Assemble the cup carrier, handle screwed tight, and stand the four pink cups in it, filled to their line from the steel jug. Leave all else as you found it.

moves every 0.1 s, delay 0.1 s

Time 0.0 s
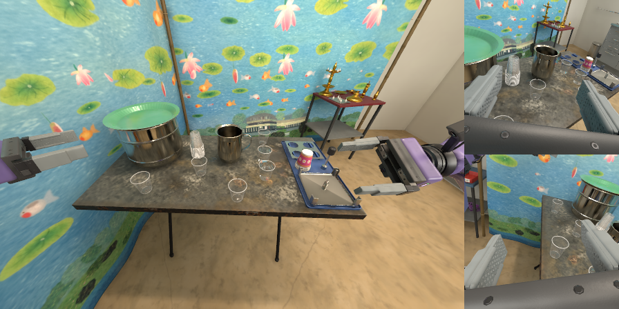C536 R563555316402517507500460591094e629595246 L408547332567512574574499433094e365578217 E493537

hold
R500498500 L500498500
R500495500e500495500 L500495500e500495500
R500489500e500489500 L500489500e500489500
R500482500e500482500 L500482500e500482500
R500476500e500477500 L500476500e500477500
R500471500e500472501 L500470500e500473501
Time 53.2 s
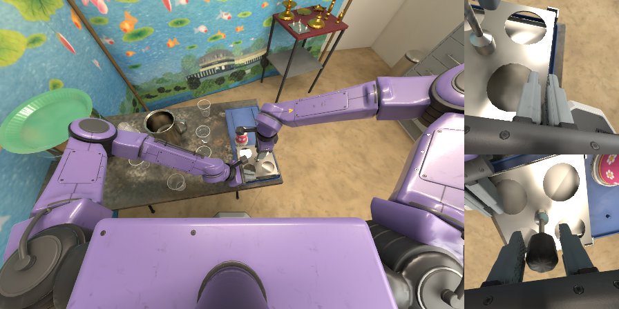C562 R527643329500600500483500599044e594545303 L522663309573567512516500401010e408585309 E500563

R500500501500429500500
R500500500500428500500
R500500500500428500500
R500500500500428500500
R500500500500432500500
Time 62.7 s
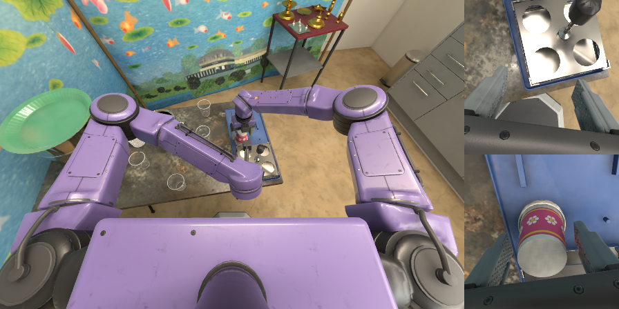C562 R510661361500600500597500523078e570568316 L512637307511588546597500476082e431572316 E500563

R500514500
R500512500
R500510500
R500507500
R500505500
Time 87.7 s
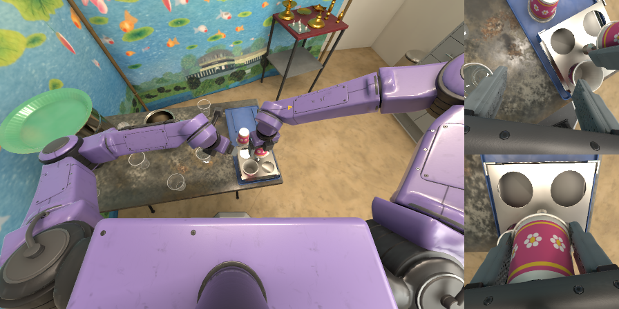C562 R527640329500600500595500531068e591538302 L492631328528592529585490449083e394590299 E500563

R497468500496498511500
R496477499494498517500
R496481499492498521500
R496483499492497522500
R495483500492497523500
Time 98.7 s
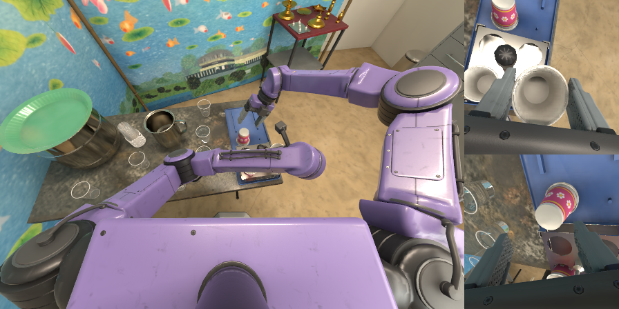C562 R516638363461591486591541510077e584553310 L540626323501581558598488516063e460607300 E500563

Le494462521
R500500500500500500497 Le496460519
R499504500501501496500 L500509499496497501500e500467513
R497510500503502489500 L501523497491493504500
R494516500506503482500 L499535497489491506500
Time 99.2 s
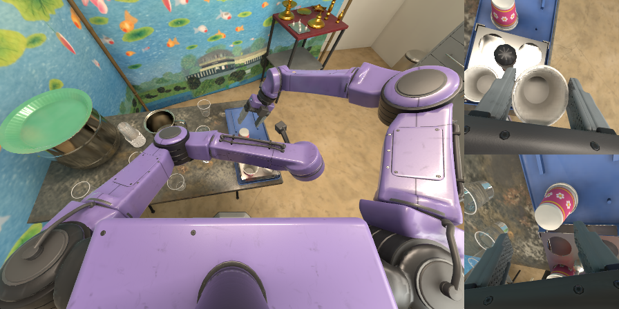C562 R516638363462591487591540510077e584553310 L540627323501582558598488516063e458592309 E500563

R493519498507504478500 L495540499490492506500
R493520497507504478500 L492536502493495504500
R494518496507504480500 L492529503495497503500
R495515497506503483500 L494519503497498501500
R496511497505502487500 L497510502
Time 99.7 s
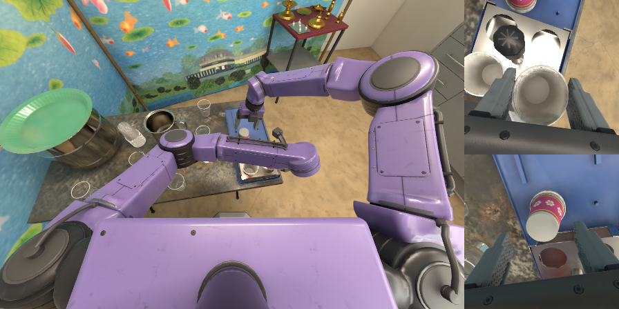C562 R514646362487599496599513508077e570548312 L539641323489588547596497527063e461595307 E500563

R498507498503501492500 L499504500
hold
hold
R500500500500500499500
hold
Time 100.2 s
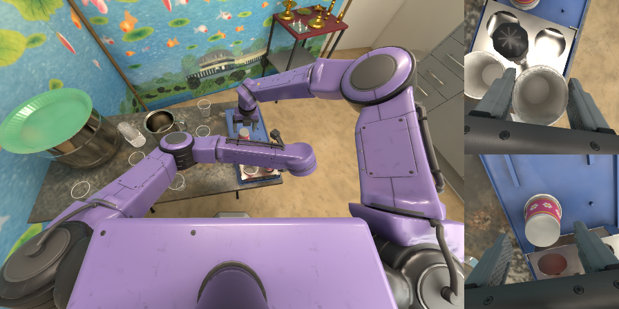C562 R513649361499600500600501506077e562546313 L538643324489588545596498528063e461597306 E500563

hold
R500512499500495500500 L500504499500501501500
R500524499500491500500 L501508498501502502500
R500534499500487500500 L501515498
R499536500500486500500 L501520499501502501500
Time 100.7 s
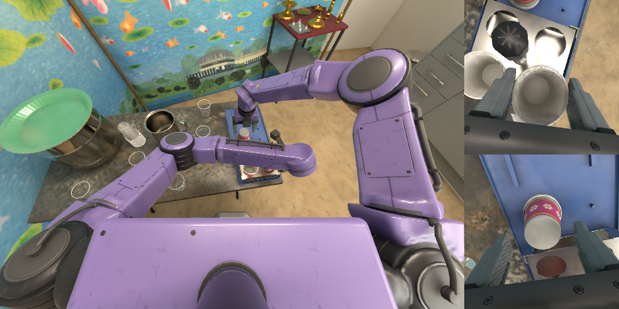C562 R513652361500600500599500510077e562548313 L538644323488588546596499527063e461597306 E500563

R499534500500486500500 L500524500
R499530499500487500500e493520504 L500524500
R500524500500490500500 L500520500
R500518500500493500500 L500515500
R500514500 L500509499
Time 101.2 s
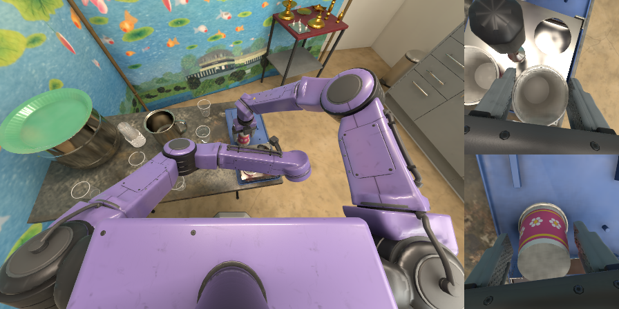C562 R512665361500600500596500529077e559558315 L538653323488588546597499526063e461602303 E500563

R500513500 L500506500
R500510500
R500508500
hold
R500503500
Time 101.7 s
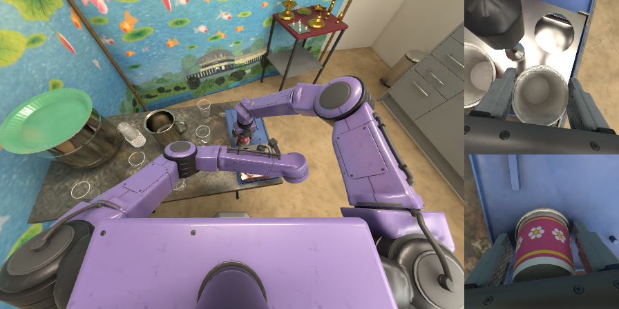C562 R512670361500600500595500532077e558562316 L538656323488588547597499526063e461603303 E500563

hold
hold
hold
R500500500500500500497 L500500499500500500514
R500499500500500500496
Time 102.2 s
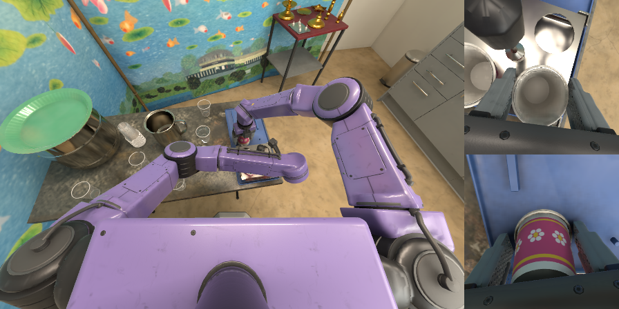C562 R512671361500600500595500532077e558562316 L538656323488588546597499526063e461603303 E500563

hold
R500499500500500500497
hold
R500500500500500500497
hold
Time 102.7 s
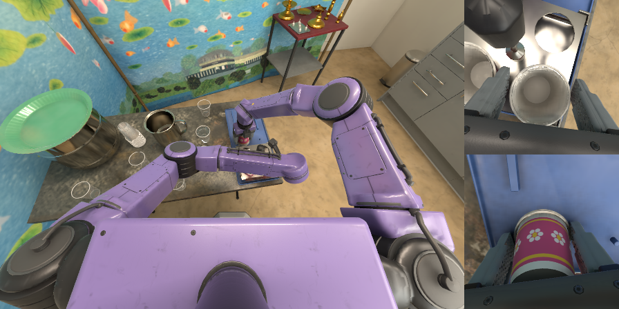C562 R512671361500600500595500532070e558562316 L538656323488588546597499526077e461603303 E500563

hold
hold
R500500500500500500497
R500500500500500500509
hold
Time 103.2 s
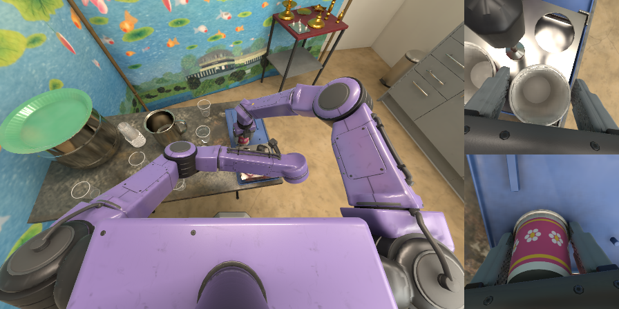C562 R512671361500600500595500532067e558562316 L538656323488588546597499526077e461603303 E500563

hold
hold
hold
R500498499 L500489499
R500494499 L501479497
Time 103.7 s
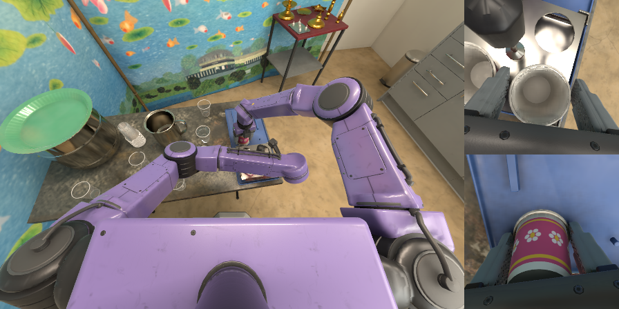C562 R512671361500600500595500532067e558562316 L538656323488588546597499526077e461603303 E500563

R500487500 L501470495
R500481500 L501469494
R500473500 L501477496
R500468500
R499464500
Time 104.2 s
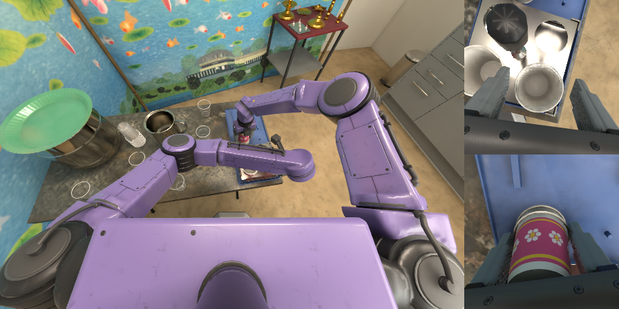C562 R512666361500600500595500531067e559558315 L539646322489588547597499525077e461597306 E500563

R500464500
R500470499
R500478499
R500488499
R500494500
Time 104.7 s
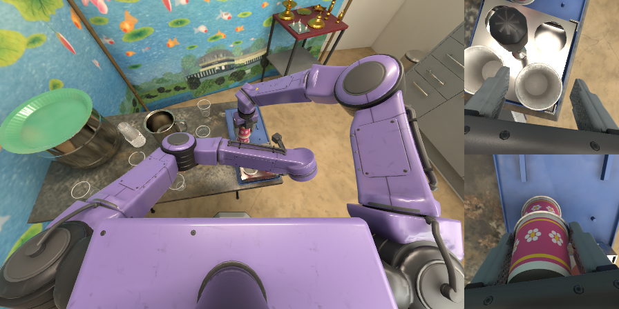C562 R512653361500600500595500532067e562549314 L539645321488588546597499526077e462597306 E500563

hold
hold
hold
L486491500499507499506
L472482499498513498500
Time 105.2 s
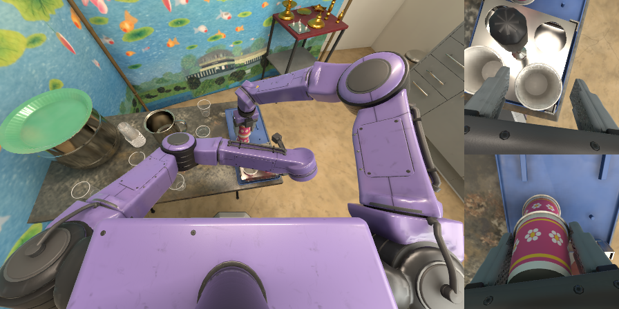C562 R512651361500600500595500532067e562549313 L539645321488588546597499526077e462597306 E500563

L459475500497519498500
R499498499 L455474500497521498500
R502484494e505484494 L455475500497521498500
R506469488e510472489 L457477501496521498500
R509456483e516463484 L458479502496521499500
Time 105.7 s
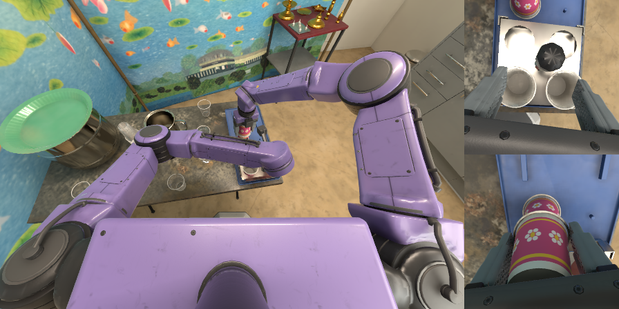C562 R513650360500600500595500532067e563548313 L525637321502589545600497502083e442595311 E500563

R509452479e519462482 L458482503496521499500
R510454474e522462479 L458485505497521498500e439504486
R513459467e524464476 L458488507497521498500e440506481
R519470456e529466473 L459491509497521498500
R524481446e532470471 L461493510497521498500
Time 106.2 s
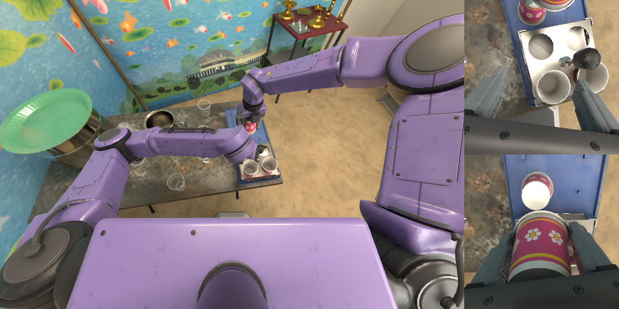C562 R516632352500600501595500532067e571532305 L508629323517591537596493472083e416595308 E500563

R526496442e530476473 L465494509497520498500
R525509444e524484479 L469496509497518499500
R517524460e511496493 L475497507498514499500
R509536478e499508507 L481498506498510499500
R503541492e491515515 L488499504
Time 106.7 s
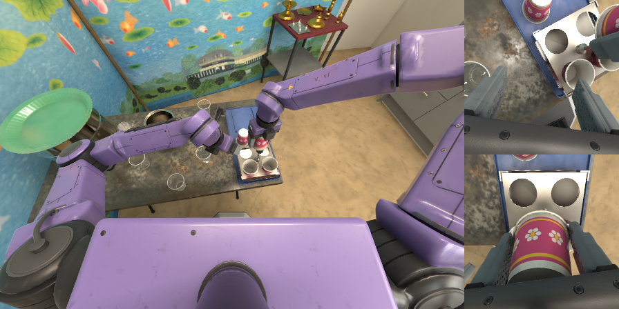C562 R526630331500600500595500532067e581523296 L493627327528592527585489448083e397596299 E500563

R501539498e489517517
R500531499e490514514 L498500501
R500523500e493511511
R500518500e494509508
R500516500e495508507
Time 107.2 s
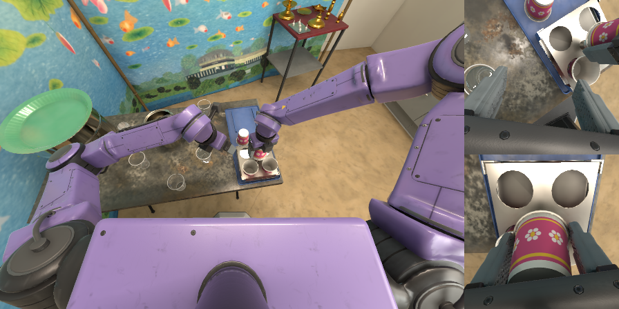C562 R526645329500600500595500532067e577529302 L490627328530592525582488444083e394595296 E500563

R500514500e495508506
R500511500e496505504
R500508500
R500503500
R500493500
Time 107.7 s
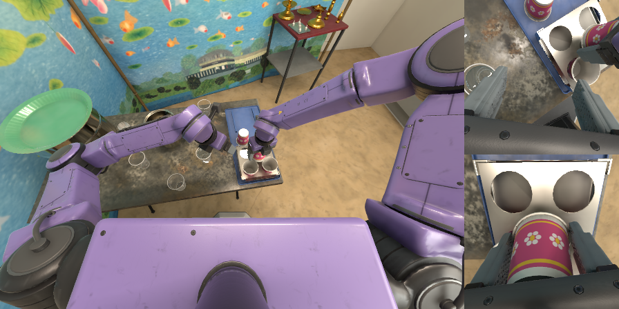C562 R526650329500600500595500532067e576532304 L490626328530592525582488444083e394595296 E500563

R500480500
R500465500
R500455499
R501452499
R500454500499499501500
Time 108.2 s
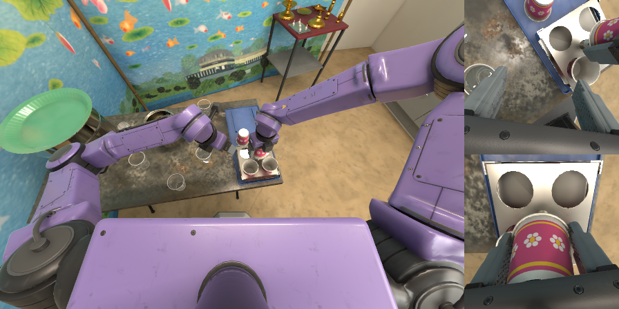C562 R527641329500600500595500531067e579527300 L490626328530592525582488444083e394595296 E500563

R499463500497499507500
R496472499495498514500
R495480499493498520500
R495483499492497522500e544522490
R495484500492497523500
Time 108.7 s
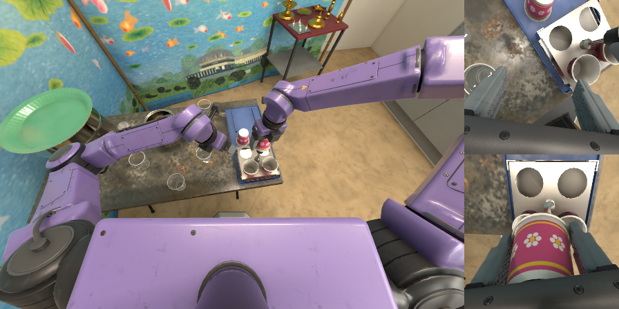C562 R526627329491600497594510533067e591526293 L490626328530592525582488444083e394595296 E500563

R495484500491497522500
R494484500491497522500
R495484501491497522500 L501500502501500499500
R496484501491498523500 L510499509505500495500
R496485502491498523500 L519498517509500490500
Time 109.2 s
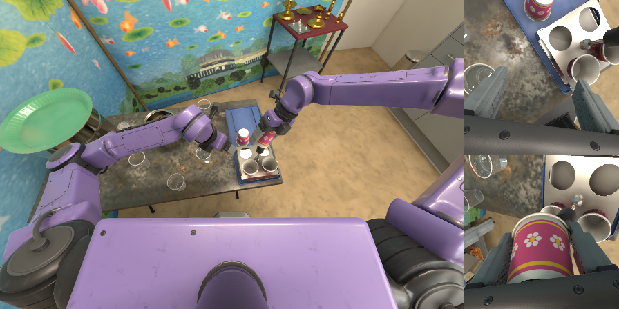C562 R523620328458589483583545533067e606537290 L490626328530592525582488444083e394595296 E500563

R496485502491498522500 L526495521513500485500
R496485503490497522500 L526493522514500483500
R497485503490497522500 L525490521515500482500
R497486503490497522500 L523488519515500482500
R497486504490498522500 L522485516515500482500
